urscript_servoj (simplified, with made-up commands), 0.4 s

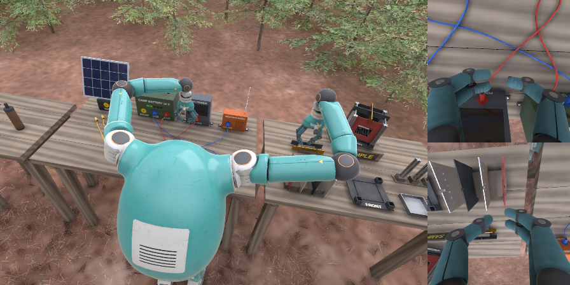R joints 115 121 -76 104 -70 103 102, 358 -513 249, 1 0 -100, 1 100 0, 20, tips 0 -19 145, 12 18 147, -12 18 147. L joints 115 51 -80 91 -82 87 154, 536 93 109, 0 0 -100, 1 100 0, 24, tips 0 21 130, 12 -20 131, -12 -20 130. Torso joints 405. Base. Camera -496 -159 950, 73 6 -68, 15 -99 8
right: servoj([2.0156, 2.1099, -1.3257, 1.8124, -1.2285, 1.8022, 1.7843])
right: rq_move(215)
right: set_thumb([0.000, -0.019, 0.145])
right: set_index([0.012, 0.018, 0.147])
right: set_middle([-0.012, 0.018, 0.147])
left: servoj([2.0003, 0.8955, -1.3976, 1.5844, -1.4250, 1.5100, 2.6854])
left: rq_move(206)
left: set_thumb([0.000, 0.021, 0.130])
left: set_index([0.012, -0.020, 0.131])
left: set_middle([-0.012, -0.020, 0.130])
set_torso([0.405])
set_base([0.000, 0.000, 0.0000])

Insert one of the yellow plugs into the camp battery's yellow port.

right: servoj([2.0159, 2.1098, -1.3252, 1.8126, -1.2293, 1.8028, 1.7849])
right: rq_move(214)
left: servoj([1.9938, 1.0048, -1.3803, 1.7186, -1.4032, 1.5230, 2.7121])
left: set_index([0.012, -0.020, 0.130])
left: set_middle([-0.012, -0.020, 0.131])
set_base([0.000, 0.000, -0.0002])
